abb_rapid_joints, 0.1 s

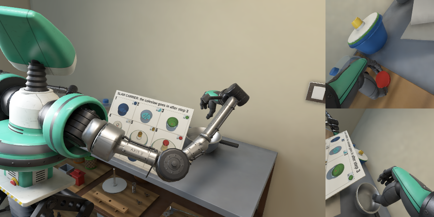R joints 47 61 4 79 105 -87 -47, 526 -421 248, 29 34 -90, 57 69 44, 39, tips 15 20 125, 21 74 125, 4 74 125, -13 75 121, -27 77 109. L joints 100 74 -104 121 70 -45 25, 479 215 24, -1 0 -100, -87 49 1, 47, tips 15 -15 124, 24 -78 125, 6 -77 125, -10 -40 64, -21 -39 58. Torso joints 231. Base. Camera -398 -788 617, 79 50 -35, 55 -84 5
T_ROB_R: MoveAbsJ [46.8,60.9,4.3,79.2,105.4,-87.4,-47.1], vmax, fine, tool0;
T_ROB_R: g_MoveTo 39.3;
T_ROB_R: Set_thumb [14.9,19.6,124.7];
T_ROB_R: Set_index [20.6,73.9,125.0];
T_ROB_R: Set_middle [4.0,74.0,125.3];
T_ROB_R: Set_ring [-12.7,74.8,121.3];
T_ROB_R: Set_little [-27.3,76.9,109.1];
T_ROB_L: MoveAbsJ [100.3,74.4,-104.4,120.9,69.6,-45.1,25.1], vmax, fine, tool0;
T_ROB_L: g_MoveTo 47.0;
T_ROB_L: Set_thumb [15.2,-15.1,124.5];
T_ROB_L: Set_index [24.0,-77.6,125.2];
T_ROB_L: Set_middle [6.5,-76.7,125.1];
T_ROB_L: Set_ring [-9.6,-40.0,64.5];
T_ROB_L: Set_little [-21.3,-39.4,58.1];
Set_torso [230.6];
Set_base [0.0,0.0,0.0];

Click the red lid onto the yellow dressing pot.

T_ROB_R: g_MoveTo 39.4;
T_ROB_R: Set_thumb [14.8,19.7,124.8];
T_ROB_R: Set_middle [4.0,74.2,125.3];
T_ROB_R: Set_ring [-12.6,74.9,121.2];
T_ROB_R: Set_little [-27.6,77.0,108.4];
T_ROB_L: MoveAbsJ [100.3,74.3,-104.4,120.9,69.7,-45.1,25.1], vmax, fine, tool0;
T_ROB_L: g_MoveTo 32.0;
T_ROB_L: Set_thumb [16.1,-29.6,122.6];
T_ROB_L: Set_index [23.0,-68.6,124.2];
T_ROB_L: Set_middle [6.5,-68.7,123.1];
T_ROB_L: Set_ring [-9.6,-40.0,61.0];
T_ROB_L: Set_little [-20.2,-39.4,56.1];
Set_base [0.0,-0.1,0.0];
